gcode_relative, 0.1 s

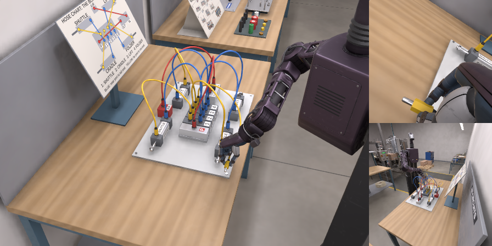R 318 77 953, -15 16 -98, 88 48 -5, 1, tips 13 30 104, 13 50 105, 5 38 53, -8 36 47, -18 35 43. Base. Camera -232 754 1839, 58 -51 -64, -66 -75 -1

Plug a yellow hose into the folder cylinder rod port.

G91 G1 X-2.8 Y-4.1 Z11.0 A-1.5 B-2.4 C6.0 S0.0
